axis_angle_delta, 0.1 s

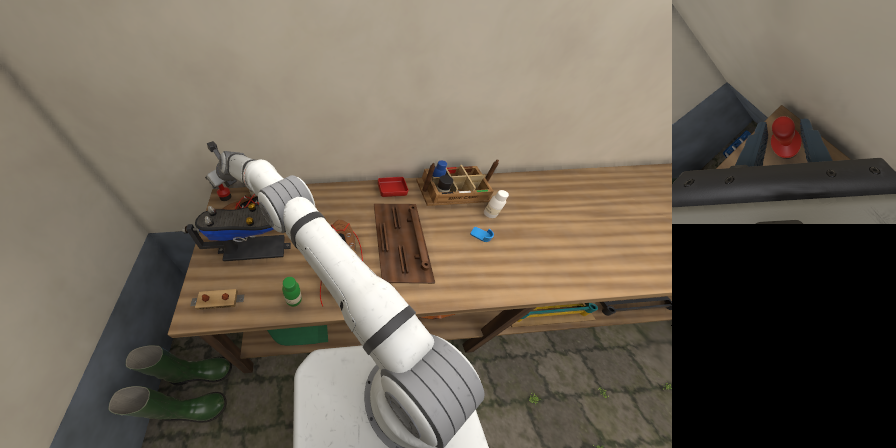R 811 517 94, 51 52 -68, 72 -69 1, 39. Base. Head -5 50. Camera 1 144 761, 64 -6 -77, -9 -100 0

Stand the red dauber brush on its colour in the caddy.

position: 0.0 0.0 0.0; rotation: 0.70 -0.47 -0.54 0.1; gripper: 2.1
base: 0.0 0.0 0.0
